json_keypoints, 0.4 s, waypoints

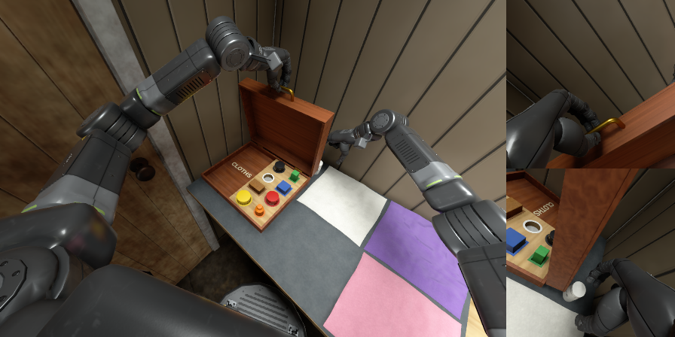R 633 -104 940, 0 0 -100, 50 87 0, 54, tips 15 12 124, 24 81 126, 6 81 125, -10 40 66, -21 39 60. L 613 113 1192, 38 -19 -90, -81 40 -43, 4, tips 15 -34 124, 24 -54 125, 7 -54 126, -10 -43 56, -22 -42 51. Base. Head 18 48. Camera 75 25 1431, 62 21 -75, 31 -95 0
{"right": {"points": [632.9, -104.5, 1059.7, 614.0, -136.4, 939.7, 651.1, -72.3, 939.6], "thumb": [15.1, 12.2, 124.4], "index": [23.8, 81.1, 125.6], "middle": [6.0, 81.4, 125.4], "ring": [-9.7, 40.3, 66.3], "little": [-21.2, 38.8, 59.7]}, "left": {"points": [567.3, 135.9, 1300.6, 603.3, 118.2, 1186.8, 623.2, 108.5, 1197.2], "thumb": [14.6, -34.4, 124.2], "index": [24.3, -53.8, 125.1], "middle": [7.1, -54.0, 125.6], "ring": [-10.4, -43.2, 56.1], "little": [-22.2, -42.0, 51.1]}, "base": [0.0, 0.0, 0.000], "head": [0.316, 0.839]}

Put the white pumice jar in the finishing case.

{"right": {"points": [647.2, -77.3, 1033.4, 628.5, -109.5, 913.4, 665.8, -44.9, 913.5], "thumb": [15.2, 12.0, 124.4], "index": [23.7, 80.8, 125.6], "middle": [6.0, 81.5, 125.3], "little": [-21.4, 38.8, 59.3]}, "left": {"points": [566.8, 136.3, 1302.4, 604.5, 117.9, 1189.5, 620.7, 109.9, 1198.0], "thumb": [17.0, -60.4, 113.2], "index": [20.8, -43.2, 120.5], "middle": [5.8, -44.4, 120.9], "ring": [-10.7, -42.6, 55.6], "little": [-21.8, -42.1, 51.1]}}
